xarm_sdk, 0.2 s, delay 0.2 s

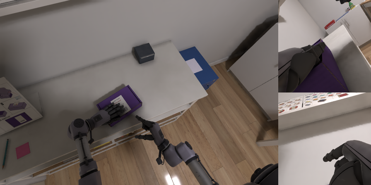R 336 -75 956, 68 67 -31, 67 -41 62, 71, tips 15 -12 123, 26 104 125, 5 43 74, -11 40 66, -27 38 60. L 467 42 832, 9 -37 -92, -18 91 -38, 32, tips 56 -104 74, 31 -145 95, 5 -156 98, -20 -147 95, -45 -123 84. Base. Camera 215 -25 1662, 38 -18 -91, -42 -91 0
right.set_servo_cartesian([336.4, -75.5, 956.4, 116.3, -46.4, 114.7])
right.set_gripper_position(628)
right.move_thumb(14.8, -12.0, 123.1)
right.move_index(25.8, 104.5, 124.8)
right.move_middle(5.0, 43.4, 74.5)
right.move_ring(-11.3, 39.9, 65.8)
right.move_little(-27.0, 37.6, 59.6)
left.set_servo_cartesian([466.9, 41.8, 832.5, -157.5, 0.7, -168.6])
left.set_gripper_position(280)
left.move_thumb(55.7, -104.1, 74.0)
left.move_index(30.6, -145.3, 94.5)
left.move_middle(5.0, -156.2, 98.1)
left.move_ring(-20.4, -147.4, 94.5)
left.move_little(-44.5, -123.2, 84.0)
base.move(0.0, 0.0, 0.0)

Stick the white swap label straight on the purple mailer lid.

right.set_servo_cartesian([335.7, -75.8, 956.4, 116.3, -46.4, 114.7])
right.set_gripper_position(631)
right.move_thumb(15.0, -11.9, 123.2)
right.move_index(26.0, 103.8, 125.3)
right.move_middle(5.0, 43.2, 74.2)
right.move_ring(-11.6, 39.9, 65.9)
right.move_little(-27.2, 37.4, 59.7)
left.set_servo_cartesian([464.5, 43.2, 845.7, -160.0, 0.0, -168.6])
left.set_gripper_position(238)
left.move_thumb(55.4, -104.1, 74.2)
left.move_index(30.0, -140.5, 100.6)
left.move_middle(5.0, -149.3, 106.4)
left.move_ring(-19.4, -140.2, 102.8)
left.move_little(-43.5, -120.2, 87.0)
base.move(0.2, 0.0, 0.0)
